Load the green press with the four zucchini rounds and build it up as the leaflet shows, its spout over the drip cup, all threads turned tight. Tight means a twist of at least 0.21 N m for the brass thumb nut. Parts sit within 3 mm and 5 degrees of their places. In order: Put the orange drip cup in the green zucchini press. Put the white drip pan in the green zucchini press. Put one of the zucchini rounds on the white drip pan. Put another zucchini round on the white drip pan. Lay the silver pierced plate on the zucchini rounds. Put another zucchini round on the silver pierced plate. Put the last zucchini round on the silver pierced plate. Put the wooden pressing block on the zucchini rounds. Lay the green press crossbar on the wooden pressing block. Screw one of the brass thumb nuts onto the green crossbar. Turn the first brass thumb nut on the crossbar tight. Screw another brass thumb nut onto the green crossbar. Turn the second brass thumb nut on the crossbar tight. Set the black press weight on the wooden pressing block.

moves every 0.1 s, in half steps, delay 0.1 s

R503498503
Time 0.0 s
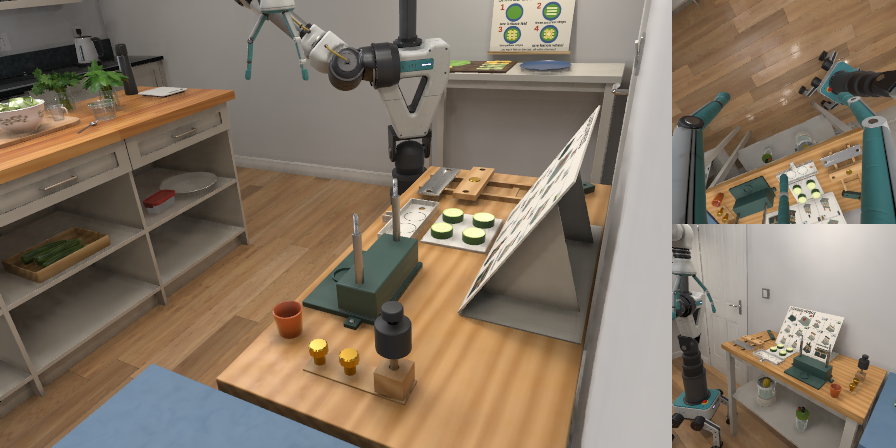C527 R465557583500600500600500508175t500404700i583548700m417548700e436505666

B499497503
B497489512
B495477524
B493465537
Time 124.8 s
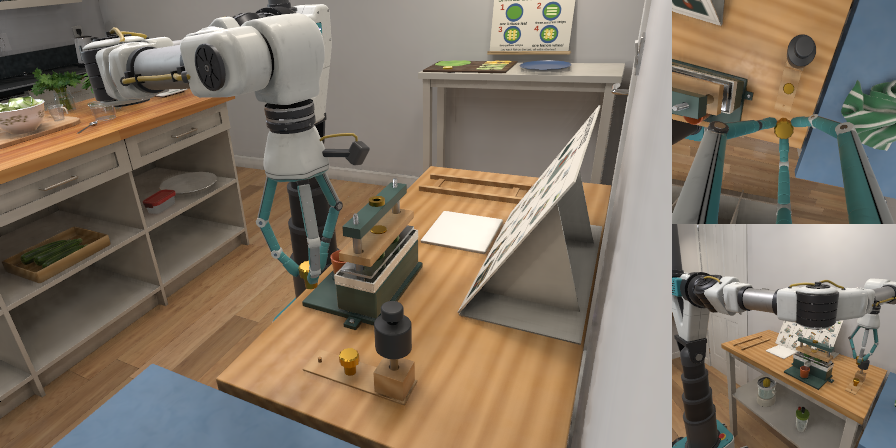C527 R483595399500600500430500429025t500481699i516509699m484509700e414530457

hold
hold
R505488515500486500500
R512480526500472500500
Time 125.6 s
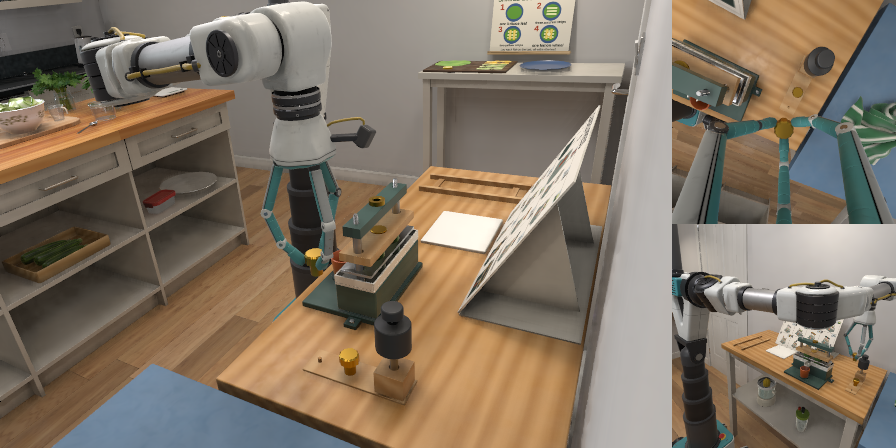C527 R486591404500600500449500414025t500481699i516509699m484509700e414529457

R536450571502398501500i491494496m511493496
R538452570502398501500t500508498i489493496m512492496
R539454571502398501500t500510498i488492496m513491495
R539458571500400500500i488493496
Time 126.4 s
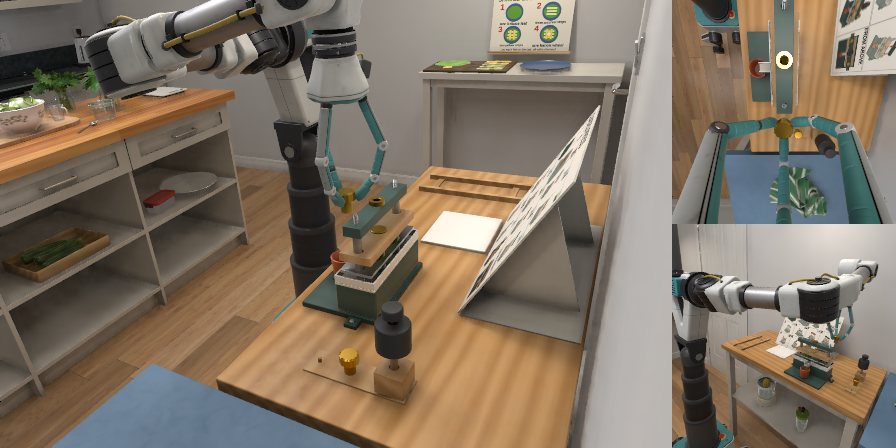C527 R499578426500600499556499417024t500481700i516509699m484509700e417526456

R505510515503472500500
hold
R499500504t500507498i493495498m509494497
hold
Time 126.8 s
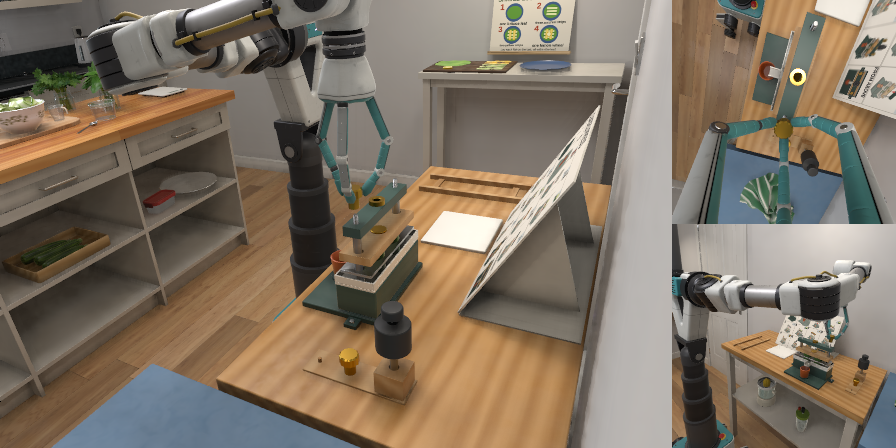C527 R501579430500600500574500432024t500481700i516509699m484509700e418525455

hold
R499502504i492495497m509493497
R499506504498500499500
R499510504
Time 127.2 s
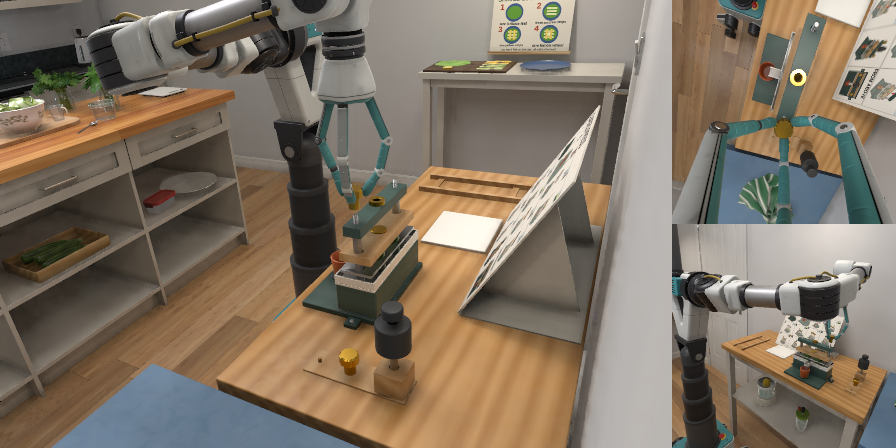C527 R501579430500600501574500433025t500481700i517509699m484509700e418525455

R500512503
R500514503
R500516503
R499516504
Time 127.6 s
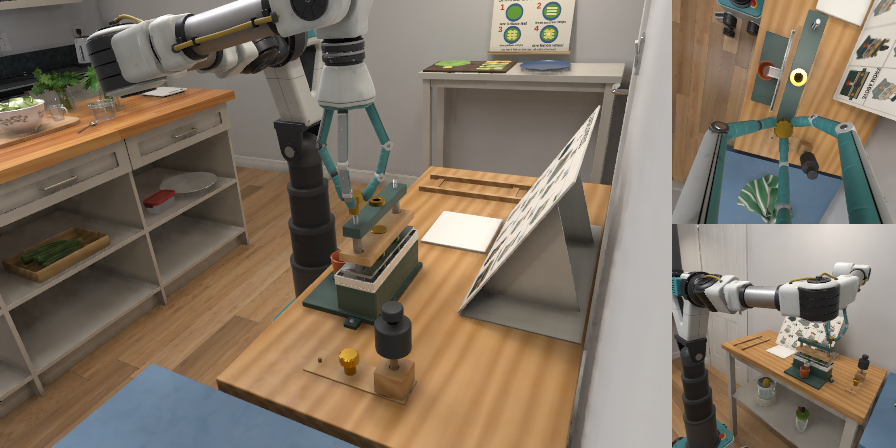C527 R501582430500600500574500433025t500481700i516509699m484509700e417526456

R499516504500508500500
R499510504500544500500
R499506504500588500500
R498500506500624500500t500507498i491494497m511491496
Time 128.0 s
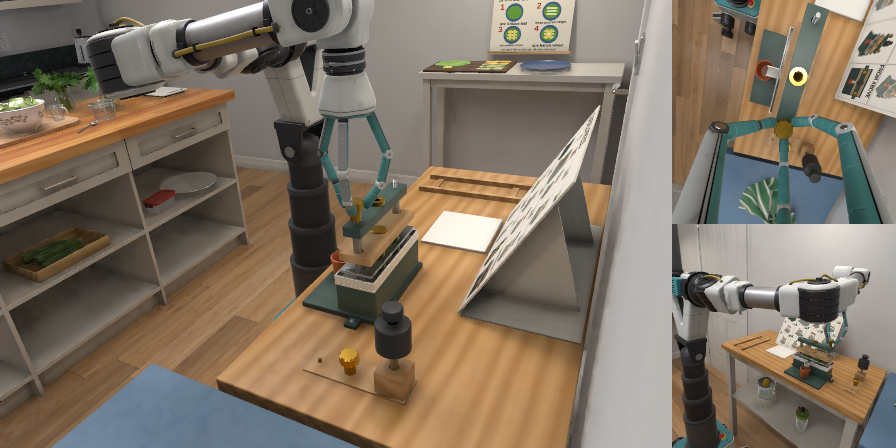C527 R501585430500600500570500428025t500482699i516509699m484510700e417527456

R499500507500640500500t500508497i489493496
R500500506500644500500t500509497i487493496m512489495
R500500506500644500500
R500500506500644500500
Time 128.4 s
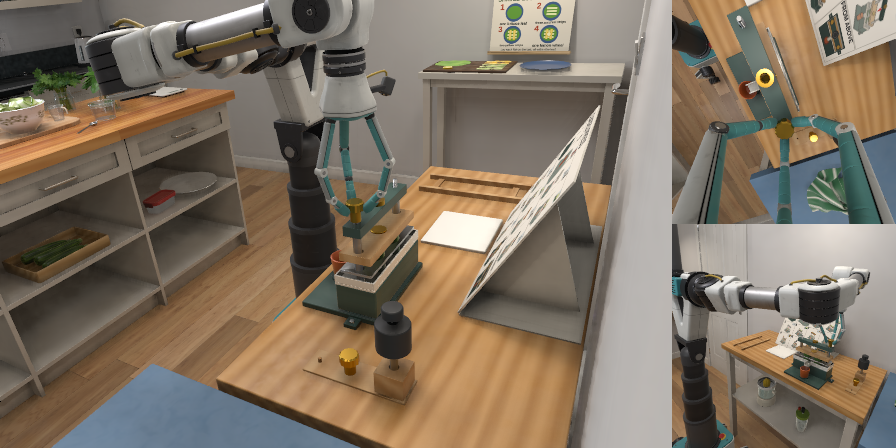C527 R501585430500600500505500400024t500482699i517509699m485510700e417527456

R500500506500646500500
R502500504500646500500
R500500503500646500500
R500500503500644500500
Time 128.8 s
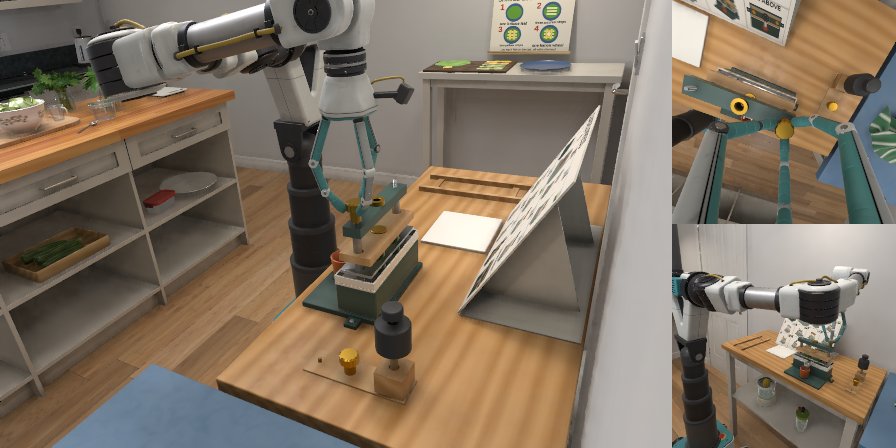C527 R501585430500600500431500428024t500482699i517510699m485510700e417528455

R500500503500644500500
R500500503500646500500
R500500503500646500500
R500500503500646500500
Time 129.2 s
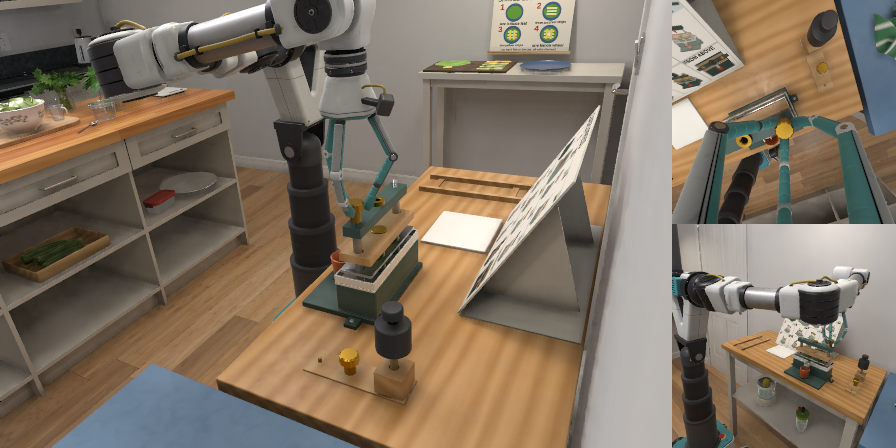C527 R501585430500600500400500500024t500482699i517509699m485510699e418528455

R500500503500646500500
R500500503500646500500
R499500502500646500500
R497500503500646500500
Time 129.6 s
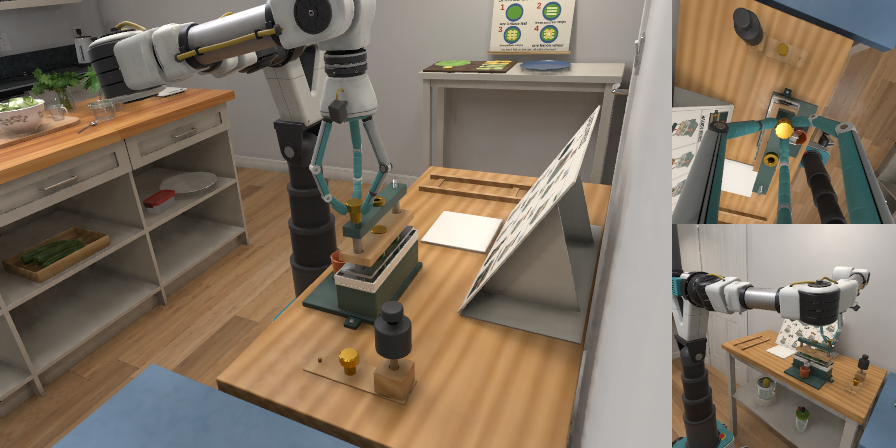C527 R501585430500600500432500573024t500482699i517509699m485510699e418528455

R497500503500644500500
R497500503500644500500
R497500503500646500500
R497500503500646500500
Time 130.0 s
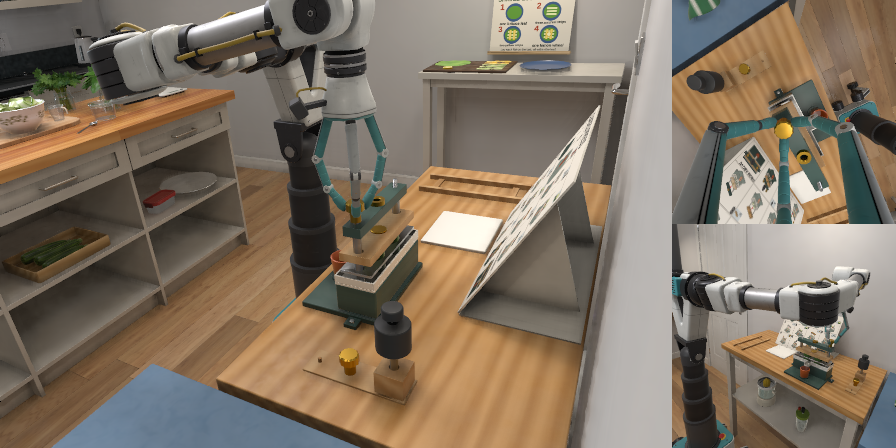C527 R501585430500600500506500600024t500481699i516509699m484509699e418529455

R497500503502646501500
R497500503502646501500
R497500503502646501500
R499500504500646500500
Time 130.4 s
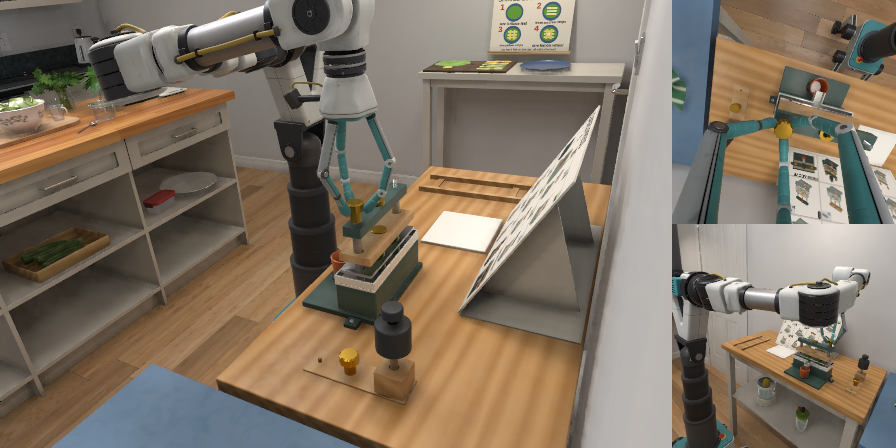C527 R501585430500600500570500572024t500481699i516509699m484509699e418529455

R498500506500638500500
R498500506500600500500
R496500505500556500500
Re499490502
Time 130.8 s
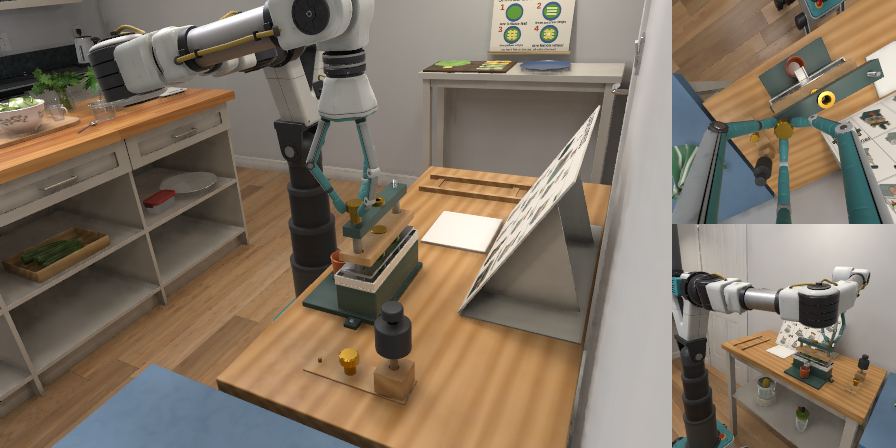C527 R501585430501600500600499494024t500482699i516509699m484509699e417530455

Re499488502
Re499488502
Re499490502
Re499490502
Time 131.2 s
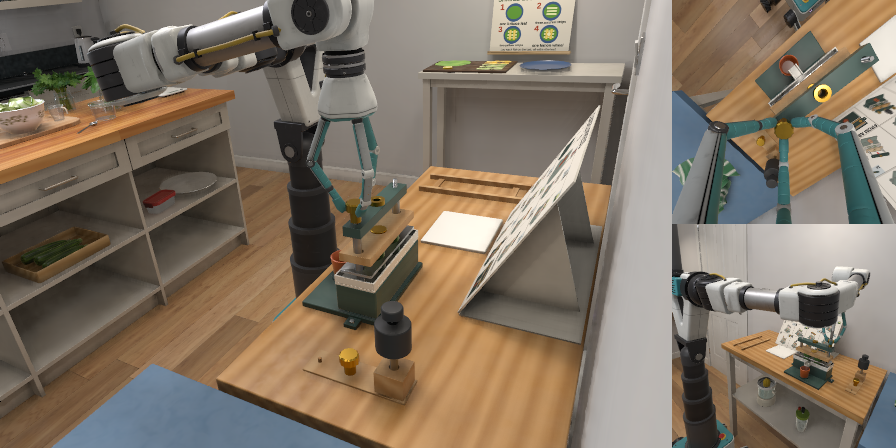C527 R501585429501600500599499484024t500482699i516509699m484509699e417529455

Re499490502
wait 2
Rt500504499i494496498m506495498
R499500504500490500500t500499500i500500501m500500501
R499500504499452502500i501500500m499500500
R499500504499408502500t500498500i501501500m499501500
R499498504499374502500t500498500i502501499m499501499
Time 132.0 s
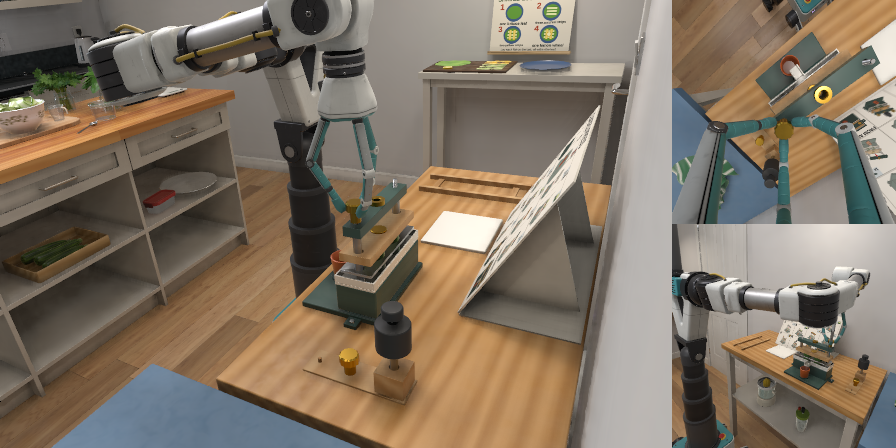C527 R501585430501600500600499491027t500480699i517510700m482510700e417530456

R499496504502358501500t500498500m499501500
R500494503500354500500
R500496503500352500500i501500500
R500498503500352500500
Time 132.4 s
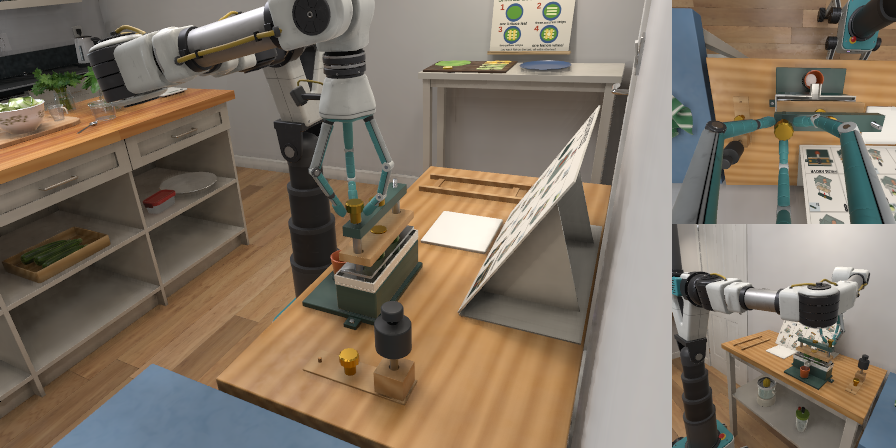C527 R501585430500600500580500561031t500478699i518511699m480511700e418530455

R499496504500354500500i501500500m499501499
R499498504500354500500t500499500
R500496503500354500500i501501501
R500496503500352500500
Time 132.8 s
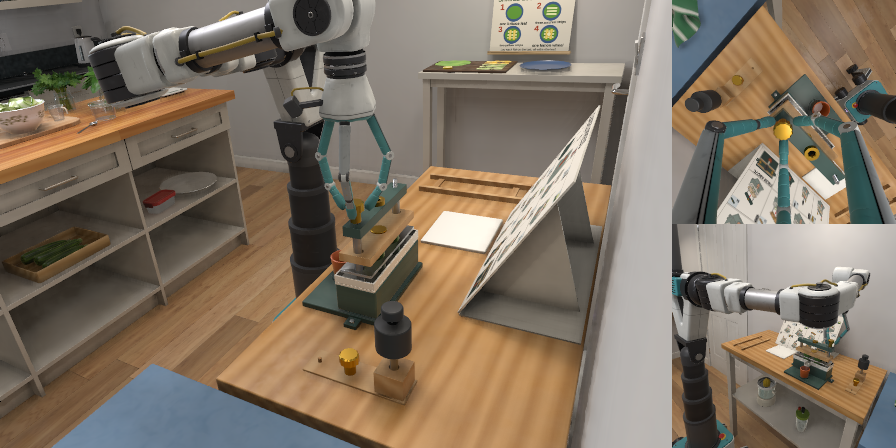C527 R501586430500600500519500598032t500478699i519511699m480511699e418530455

R499496504500352500500
R499496504500352500500t500499501
R497498503500354500500
R497498503498354499500
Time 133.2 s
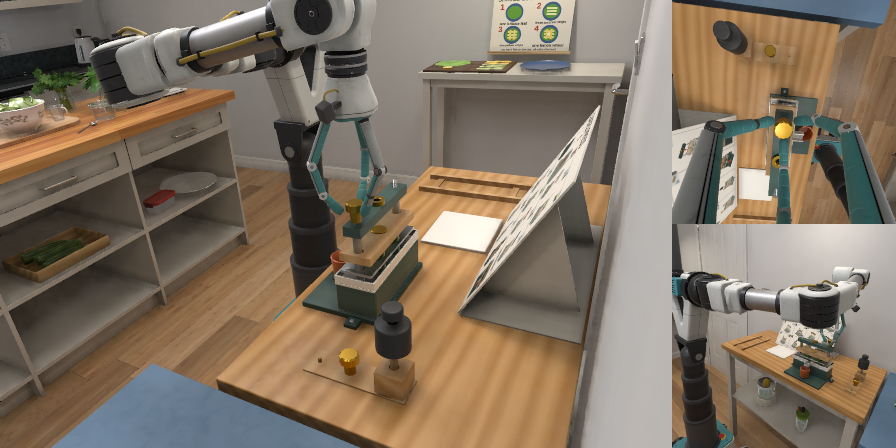C527 R501585430500600500432499574034t500477699i520512700m479512699e418530455

R500496503498354499500
R500496503498352499500
R499496504500352500500
R499498504500352500500
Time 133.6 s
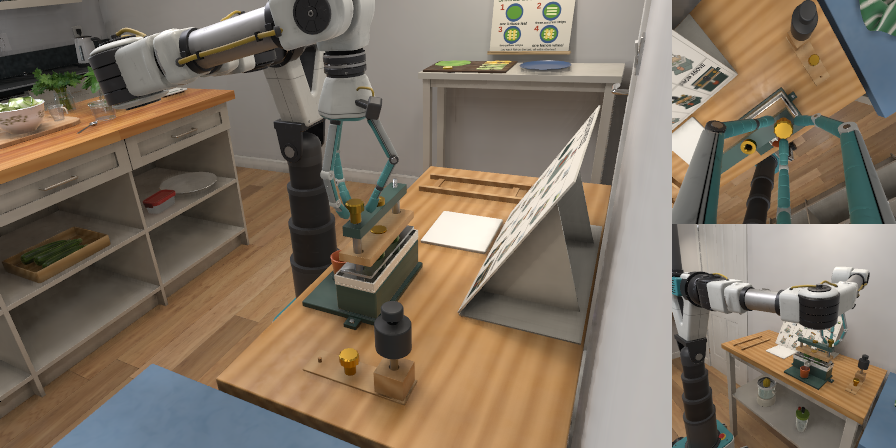C527 R501585430500600500401500510035t500476700i520512700m479512699e418531455

R499498504500354500500
R499496504500354500500
R500496503500354500500
R500496503500352500500
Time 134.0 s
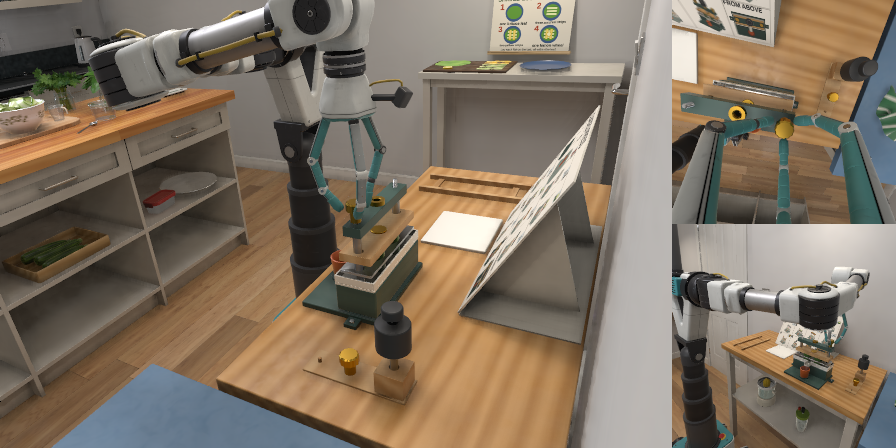C527 R501585430500600500433500426035t500476700i520512700m479512699e418531455

R500498503500352500500
R499498504500352500500
R497496503500354500500
R499496504500354500500
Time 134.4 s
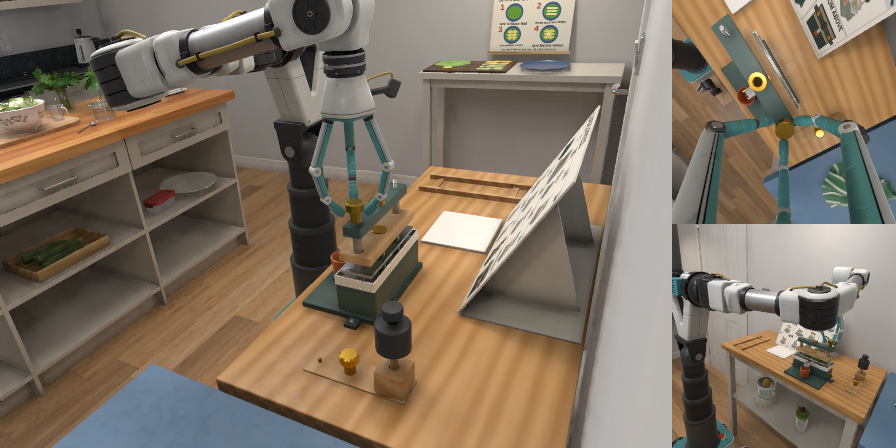C527 R501585430500600500509500400035t500476700i520512700m479512699e418531455

R500496503500362500500
R500498503500398500500
hold
hold
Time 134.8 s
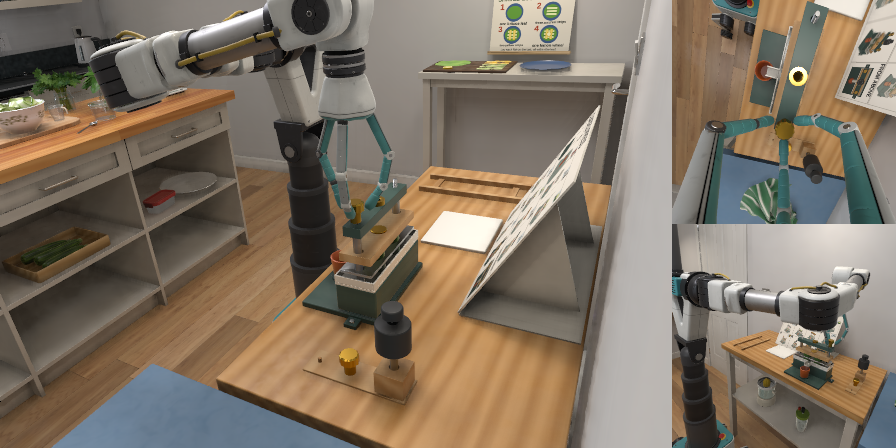C527 R501585430500600500576500435035t500476700i520512700m479512699e418532455

hold
hold
hold
Rt500506500i495497500m504498501
R499496504500502500500
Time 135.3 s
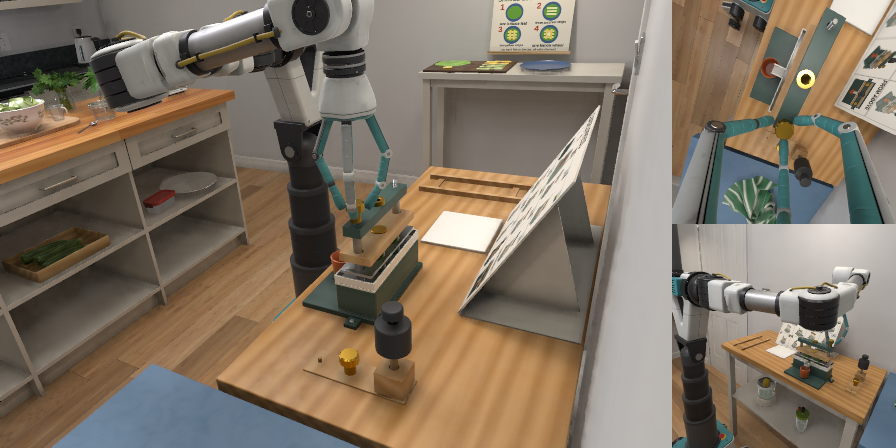C527 R501585430500600500582500442034t500476700i520512700m479512699e418532455

Rt500506499i495497499m504498500
R499496504500504500500t500506500i500499500m505497500
R500496503500510500500t500505499i494496498m506497498
R500496503500522500500t500508497i488493496m511494496
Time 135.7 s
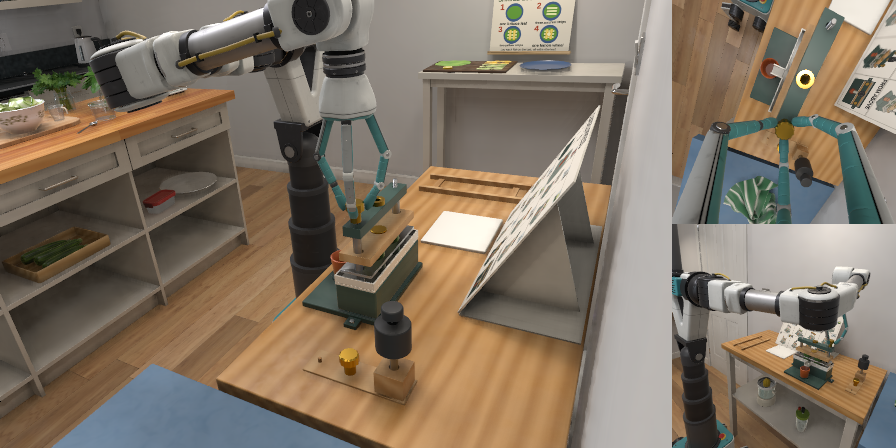C527 R501585430500600500581500441026t500482700i518511700m482510700e418532455

R500498503500558500500
R500498503497596500500t500508497m510493496
R499496504497628500500i488495496
R499496504498640499500
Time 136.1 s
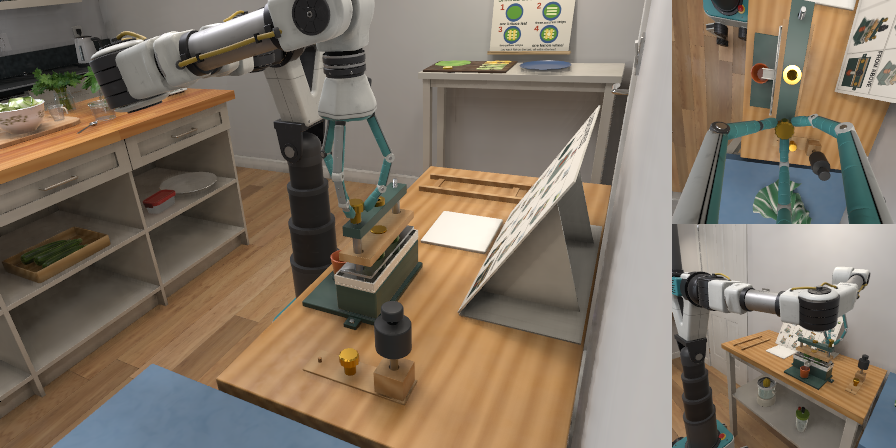C527 R501585430500600500556500417024t500482699i517509700m484510699e418532455

R499496504500644500500
R497496503500644500500
R497496503500646500500
R497496503500646500500t500509497i486495495m510492496
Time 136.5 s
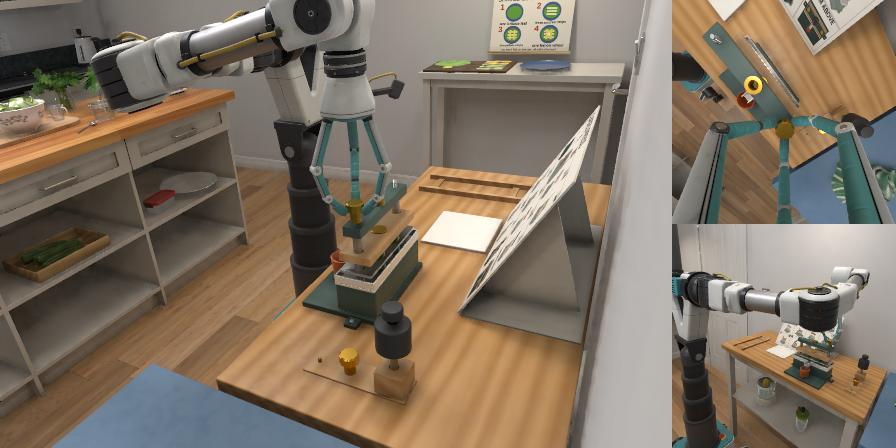C527 R501585430500600500478500402024t500482699i517509700m484510699e418532455

R497496503498646499500t500510497i484494495m511492496
R497496503500646500500t500512496i483493494m513491495
R497496503500646500500
R497496503500646500500i483494494
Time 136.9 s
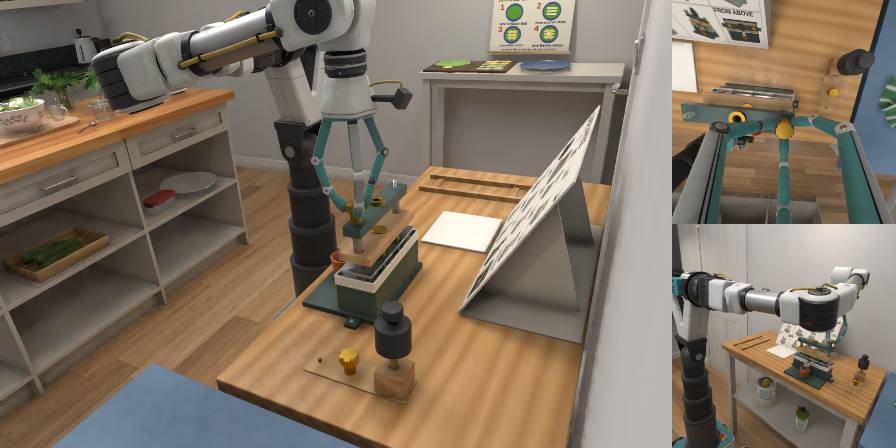C527 R501585430500600500414500449024t500482699i517509699m484509699e418532455

R497496503500646500500
R496496505500644500500e497496500
R496496505500644500500
R496496505499644502500
